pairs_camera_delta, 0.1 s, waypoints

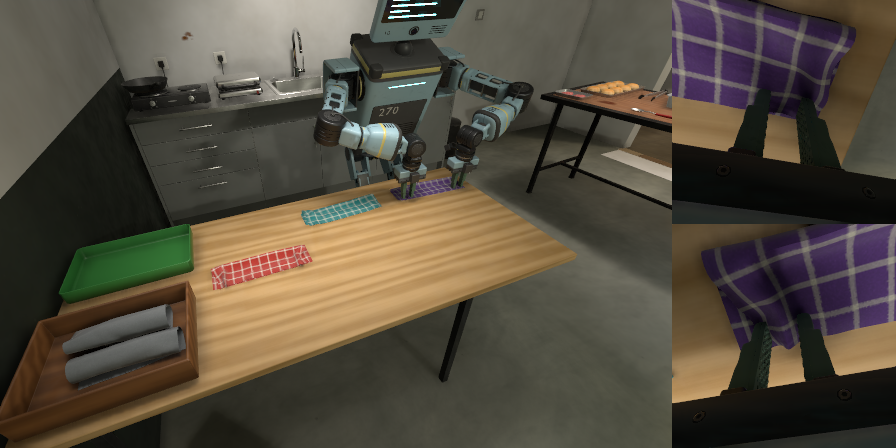R 282 -117 1273, 2 78 62, 96 -20 21, 24. L 497 -163 1321, 1 77 63, 95 -20 23, 24. Base. Camera 681, -4 -81 -59

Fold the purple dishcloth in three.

R: position x=-3 y=+1 z=+0 rotation rx=+0.4 ry=-0.4 rz=-0.1 grip=+2 | L: position x=+3 y=+0 z=+2 rotation rx=+0.1 ry=+0.1 rz=+0.0 grip=+2 | base forward=+0 left=+0 turn_left=+0.0
